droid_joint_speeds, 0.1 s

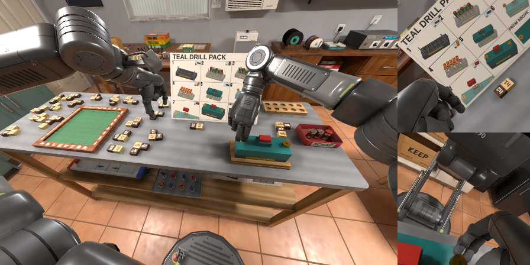R joints 106 7 -93 60 133 -108 -111, 464 -10 78, 0 0 -100, -98 18 0, 16, tips 15 29 124, 24 61 125, 7 60 125, -10 43 56, -22 42 51. L joints 150 67 -116 127 89 -77 59, 421 262 171, 0 0 -100, -100 0 0, 39, tips 15 -9 124, 15 -84 125, 7 -43 74, -10 -40 66, -22 -39 60. Torso joints 213. Base. Head 18 40. Camera 134 28 418, 64 24 -73, 31 -95 -4

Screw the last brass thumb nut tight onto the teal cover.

[0.01, 0.00, 0.02, -0.02, 0.00, -0.03, 0.01, 0.99, 0.000, 0.000, 0.000, 0.000, 0.000, 0.000, 0.000, 0.000, 0.000, 0.000, 0.000, 0.000, 0.000, 0.000, 0.000, 0.00, 0.00, 0.00, 0.00, 0.00, 0.00, 0.00, 0.59, 0.000, 0.000, 0.000, 0.000, 0.000, 0.000, 0.000, 0.000, 0.000, 0.000, 0.000, 0.000, 0.000, 0.000, 0.000, 0.000, 0.000, 0.000, 0.00, 0.00, 0.00]
